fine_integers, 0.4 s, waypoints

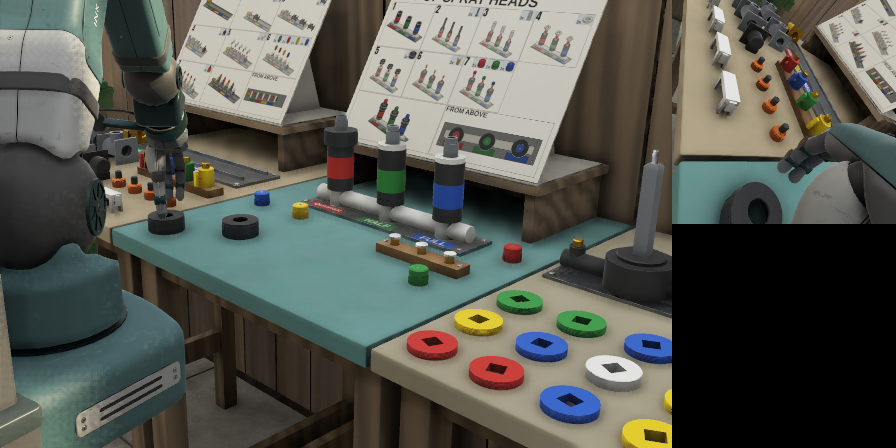R 514 316 47, 0 0 -100, 84 55 0, 76, tips 15 1 124, 24 92 126, 7 93 125. Base. Camera -337 -580 413, 78 53 -32, 57 -82 1
51401,31565,4728,14888,27630,25,7595,1492,145,12424,2368,9210,12555,662,9271,12533,0,0,0

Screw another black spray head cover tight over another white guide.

51060,31888,4120,14826,27693,2,7442,1501,445,12426,2370,9013,12553,659,9024,12531,-2,0,6
